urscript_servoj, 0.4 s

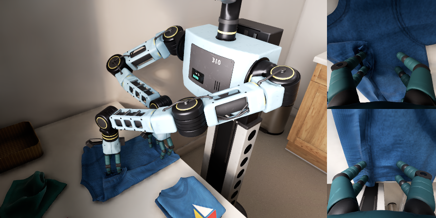R joints 56 40 -99 131 -130 85 5, 256 -90 29, 0 0 -100, -1 -100 0, 63, tips 19 -40 131, 19 40 131, -19 40 131, -19 -40 131. L joints 73 -19 -105 44 -95 73 -51, 451 -133 29, 0 1 -100, -46 -89 0, 64, tips 19 40 131, 19 -40 131, -19 -40 131, -19 39 131. Torso joints 715. Base. Camera 728 520 759, -51 -65 -56, -79 61 3
servoj([0.9801, 0.6988, -1.7250, 2.2885, -2.2700, 1.4912, 0.0950]) # right
rq_move(111) # right
set_thumb([0.019, -0.040, 0.131]) # right
set_index([0.019, 0.040, 0.131]) # right
set_middle([-0.019, 0.040, 0.131]) # right
set_ring([-0.019, -0.040, 0.131]) # right
servoj([1.2806, -0.3358, -1.8326, 0.7719, -1.6534, 1.2670, -0.8867]) # left
rq_move(109) # left
set_thumb([0.019, 0.040, 0.131]) # left
set_index([0.019, -0.040, 0.131]) # left
set_middle([-0.019, -0.040, 0.131]) # left
set_ring([-0.019, 0.039, 0.131]) # left
set_torso([0.715])
set_base([0.000, 0.000, 0.0000])

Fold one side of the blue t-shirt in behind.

servoj([0.9807, 0.7204, -1.7277, 2.2973, -2.2728, 1.4833, 0.0852]) # right
rq_move(109) # right
servoj([1.2874, -0.3067, -1.8318, 0.8014, -1.6531, 1.2647, -0.8870]) # left
rq_move(108) # left
set_ring([-0.019, 0.040, 0.131]) # left
set_base([0.000, 0.000, 0.0003])
